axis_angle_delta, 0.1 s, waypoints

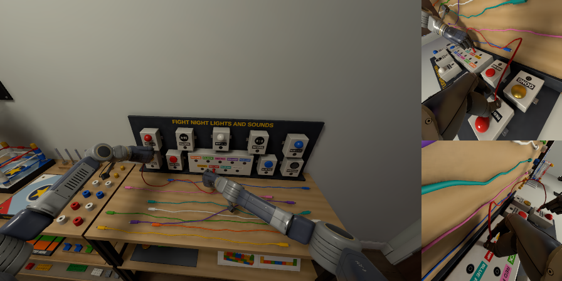R 688 41 52, 94 -9 -32, 0 97 -26, 0, tips 16 37 125, 17 55 126, 7 44 65, -10 42 58, -22 41 53. L 689 363 184, 94 15 -31, -1 90 43, 0, tips 22 -36 125, 16 -56 126, 7 -44 65, -10 -42 58, -22 -41 53. Base. Camera 121 10 628, 84 7 -54, 8 -100 0

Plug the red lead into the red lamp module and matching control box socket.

right position: -0.1 0.1 0.0; rotation: 0.37 -0.86 -0.36 0.2; thumb: 0.0 -0.2 -0.1; index: -0.1 0.3 -0.1; middle: 0.0 0.0 0.6; ring: 0.0 0.0 0.4; little: 0.1 -0.2 0.3
left position: 0.7 -0.3 0.1; rotation: -0.16 -0.65 -0.75 0.6; gripper: 0.1; thumb: -0.7 -0.8 -0.2; index: 0.1 0.7 -0.2; middle: 0.0 0.0 0.0; ring: 0.0 0.0 0.0; little: 0.0 0.0 0.0
base: 0.0 0.0 0.0
